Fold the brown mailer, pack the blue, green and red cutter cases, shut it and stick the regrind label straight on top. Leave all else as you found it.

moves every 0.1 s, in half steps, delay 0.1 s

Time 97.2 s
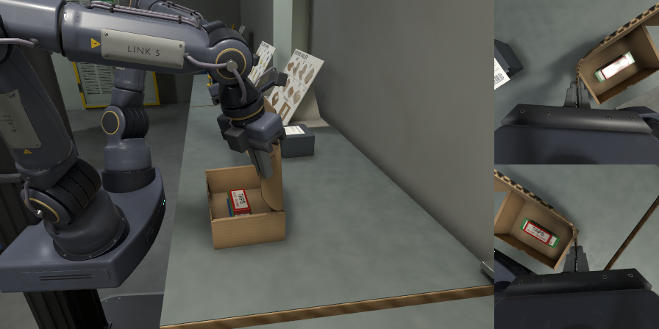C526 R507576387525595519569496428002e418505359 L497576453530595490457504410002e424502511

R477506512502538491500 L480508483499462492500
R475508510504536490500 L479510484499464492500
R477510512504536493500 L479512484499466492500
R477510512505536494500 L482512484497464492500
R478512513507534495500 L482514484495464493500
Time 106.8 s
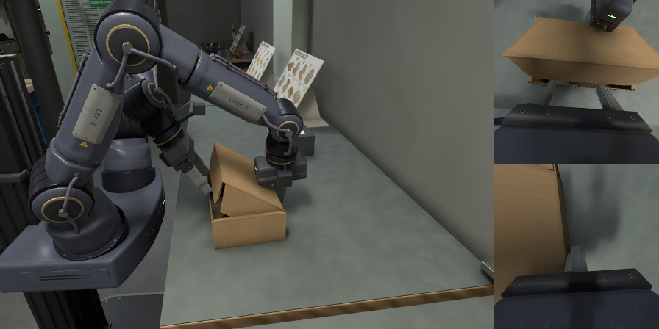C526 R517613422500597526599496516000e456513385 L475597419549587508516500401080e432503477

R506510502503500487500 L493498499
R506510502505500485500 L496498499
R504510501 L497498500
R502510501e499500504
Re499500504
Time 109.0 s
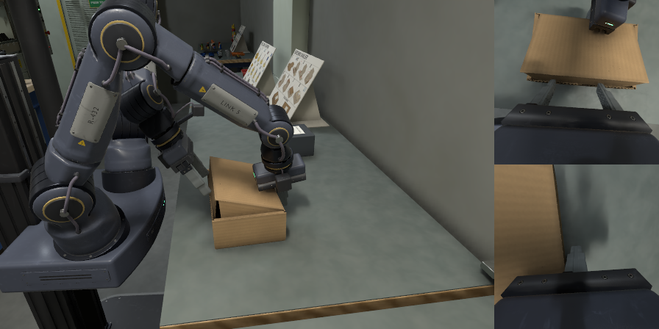C526 R520615422511596527598484515000e454512385 L475598419549587508516500401080e432503478

R513502503506500478500 L450460552508536491500
R515502505505500476500 L485476563515532492471
R513504503506500478500 L516490570522528493500
R510502504504500483500 L533496571527524494460
R507502501 L542500574528524495473
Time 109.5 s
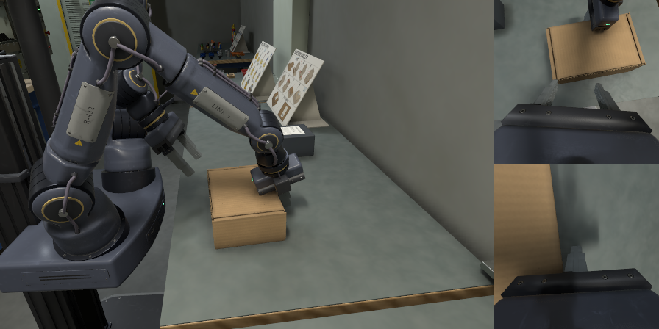C526 R522616422526592530594469514000e452511383 L468591432557582501488510401065e422499495

R507498501 L545500573529524494481
R511476496502500501500 L546500575529524494500
R516446490502500510500 L548500573528524492500
R506420478503498518500 L549500572528524492500
R486408467503498524500 L550500570527524494504
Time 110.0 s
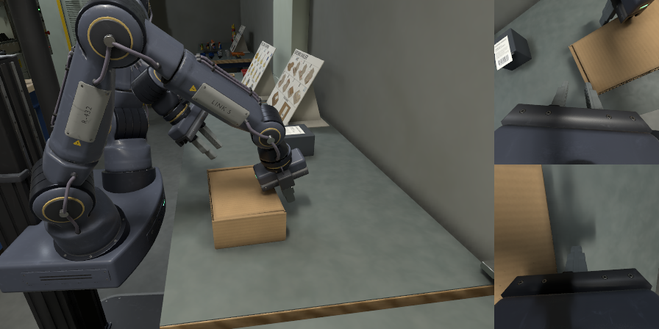C526 R525610422525592530594470514000e451510382 L480591452562578509468536412032e419500505

R474406456505498525500 L553498573528524492500
R467412450507498525500 L553498573528524492508
R460422442509498523500 L549500572528524492500
R456428432510500519500 L545498571527524494503
R453432430510500519500 L539498574527524494500
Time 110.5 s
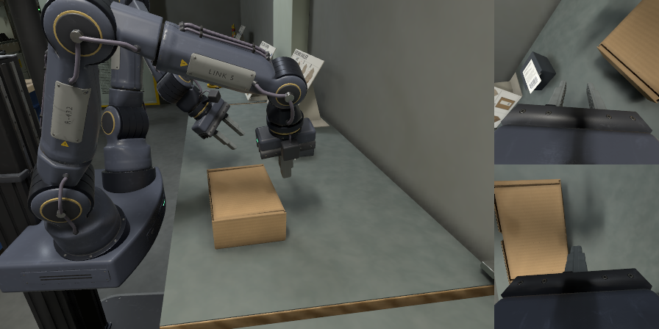C526 R520589411507594534598488515000e443507374 L493591469568572513454556431040e416501512

R453438432508498518500 L538498578528524492500
R470462458506498511500 L535498578528524492500
L531498577528524492500
L527498582528524492500
R499500502 L525500580528524492503
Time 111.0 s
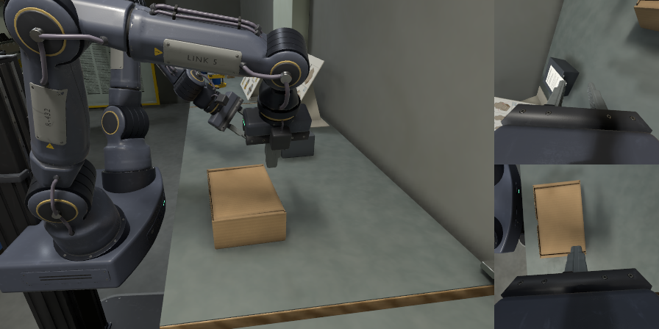C526 R511575397494591541599499515000e437506369 L504591491575564514444574462043e412502517

L521498579528524492500
L519498572525524495500
L511498549517514496500
hold
L499498502501500498500
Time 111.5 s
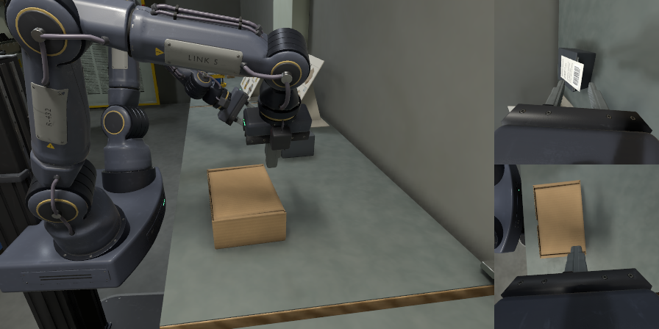C526 R511576397494591541599500515000e438506369 L510591510581558512443582491046e409502519

L498498499
hold
hold
L513510501
L526520504500502500500
L534524506
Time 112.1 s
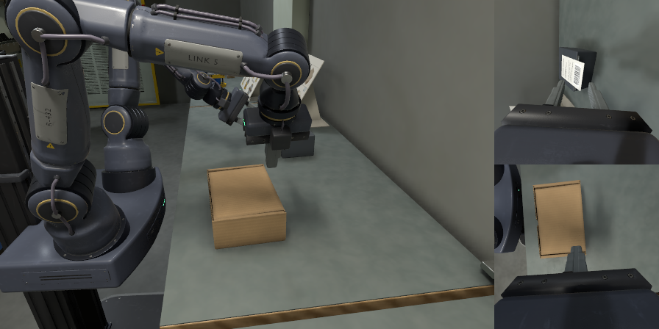C526 R511575397494591541599500515000e438506369 L511592510581557512444582491046e411502519

L533524508
L532524506
L530522505500502500500
L519514503
hold
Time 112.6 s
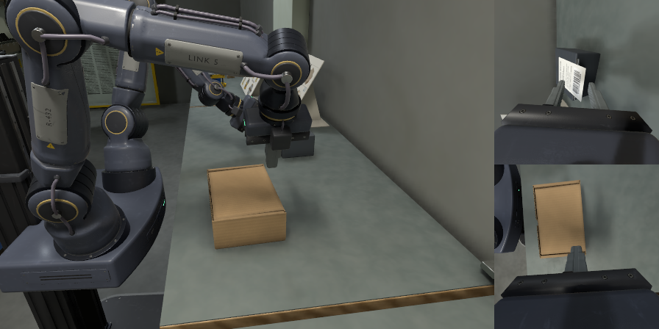C526 R511576397494591541599500515000e437506369 L520599512581558511443582492046e424504518

hold
L497498500500500500460
L497498500500500500460
L497498500500500500460
hold
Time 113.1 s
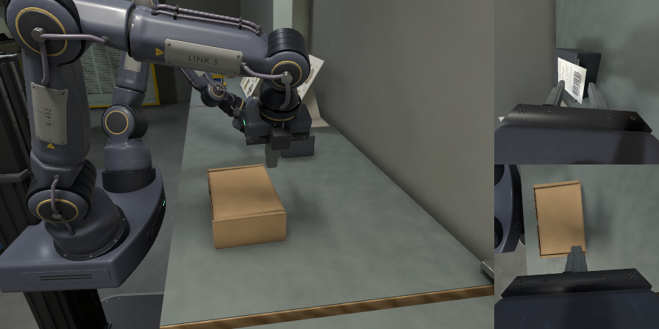C526 R511576397494591541599500515000e437506369 L521599512581558511443582492045e426505518

L500500500500500500461
L500498500
L507496501500500497500
hold
L500502500
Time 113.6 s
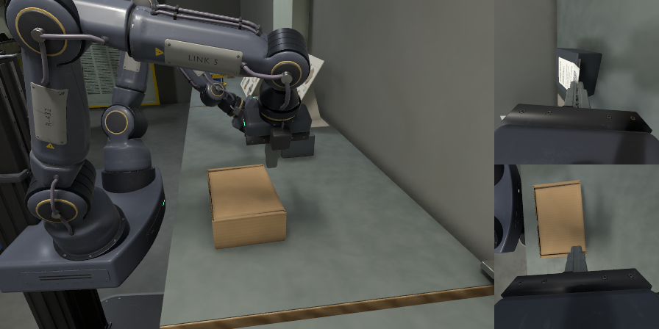C526 R511576397494591541599500515000e438506369 L521599512582557511444582492002e425505518

L500484500
L497460500500500503500
L490440499
L486422498
L490422499
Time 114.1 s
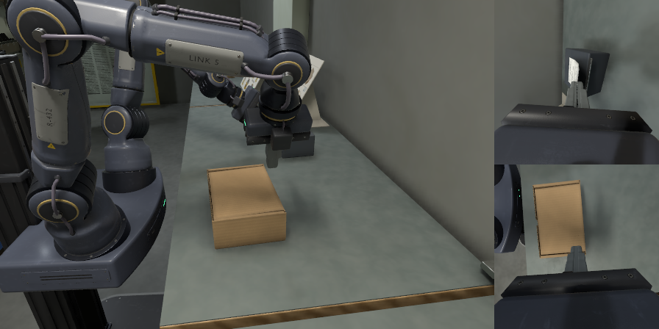C526 R511576397494591541599500515000e438506369 L520589512581557511443582492000e418503517

L491426498
L493448499
L496476499
hold
hold
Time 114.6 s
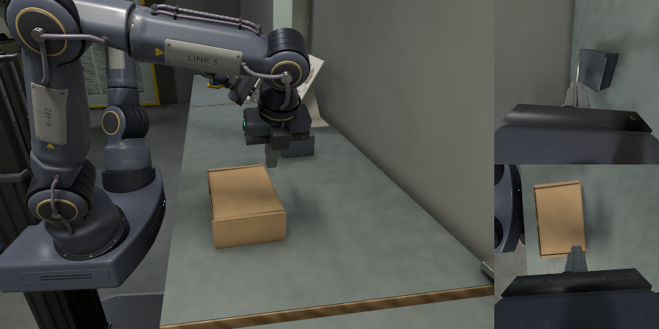C526 R511576397494591541599500515000e438506369 L519576512581557511443582492000e405503520

L484500460
L472498420
L466496399
L468498400
L469500402
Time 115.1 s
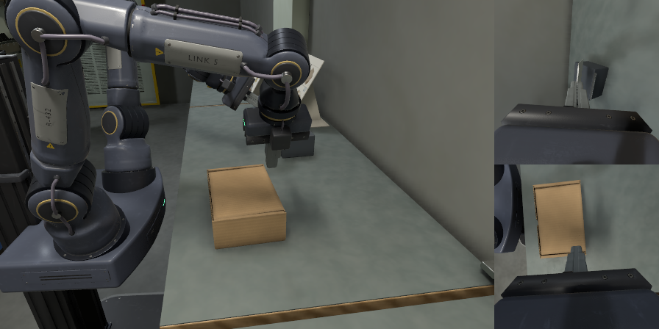C526 R511576397494591541599500515000e438506369 L514576496581557511443582492000e406502520

L469498402
L468498400
L469498404
L469498402
L469498402e531490443
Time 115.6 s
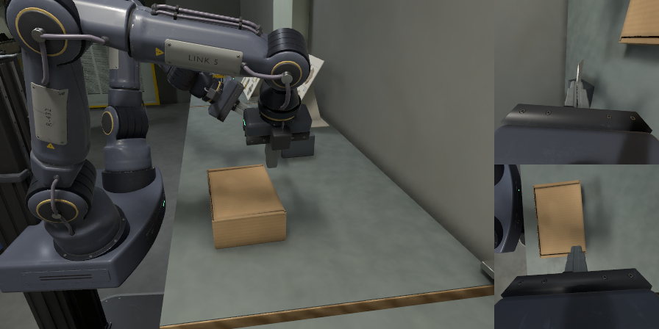C526 R511576397494591541599500515000e438506369 L507576470581557511443582492000e413501513

L469498402
L471496403500500500500
L469498404
R497498500 L468498403
L468498403
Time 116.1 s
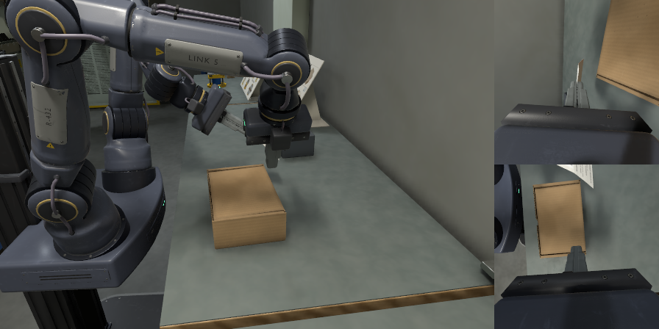C526 R511576397494591541599500515000e438506369 L499575444581557512443582492000e421499497

L469498402
L469498402
L472502410
L481520428
L491536450
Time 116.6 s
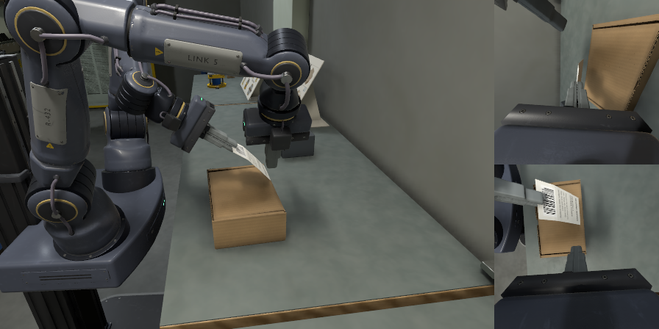C526 R511576397494591541599500515000e437506369 L492576418581557512443582492000e425501478

L495526475
hold
hold
hold
L499500502
